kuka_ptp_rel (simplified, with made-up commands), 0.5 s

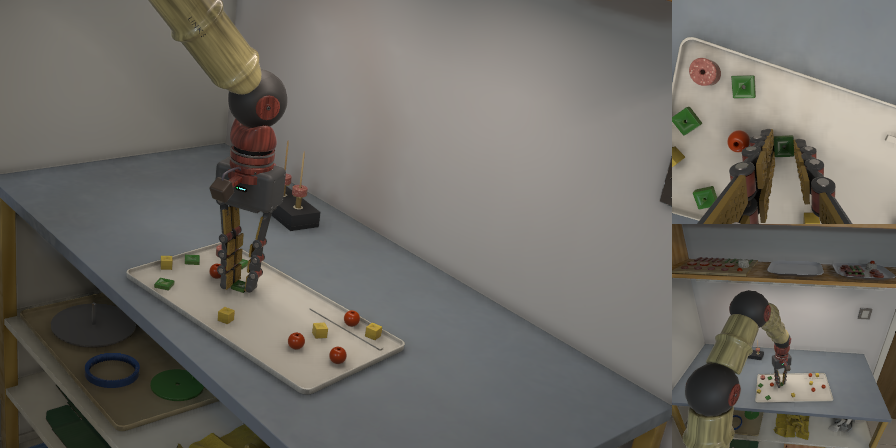R joints -1 23 29 86 1 41 -42, 628 9 26, 0 1 -100, 66 -75 -1, 22. Torso joints 29. Base. Camera 133 -1196 691, 43 81 -40, 90 -42 12

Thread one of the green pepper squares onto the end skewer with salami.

PTP_REL {A1 -0.48, A2 -2.08, A3 -1.87, A4 -0.19, A5 -0.06, A6 4.11, A7 0.56}
GRIP(16.0)
